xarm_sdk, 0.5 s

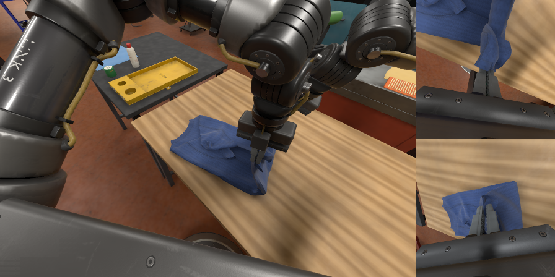R 569 -136 196, 28 25 -93, -26 -91 -33, 6. L 362 -66 208, -11 -5 -99, -29 -95 8, 3. Base. Head 12 52. Camera 124 15 560, 61 13 -78, 20 -98 0
right.set_servo_cartesian([569.1, -135.7, 195.8, -160.5, -11.0, -19.5])
right.set_gripper_position(47)
left.set_servo_cartesian([362.0, -65.7, 207.6, 175.3, 4.9, -17.6])
left.set_gripper_position(23)
base.move(0.0, 0.0, 0.0)
head.move(11.6, 51.5)

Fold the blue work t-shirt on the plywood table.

right.set_servo_cartesian([556.1, -182.3, 196.3, -161.1, -10.8, -24.1])
right.set_gripper_position(50)
left.set_servo_cartesian([355.0, -95.1, 207.1, 175.0, 4.8, -22.6])
left.set_gripper_position(1)
base.move(0.0, 0.0, 4.3)
head.move(11.5, 51.5)
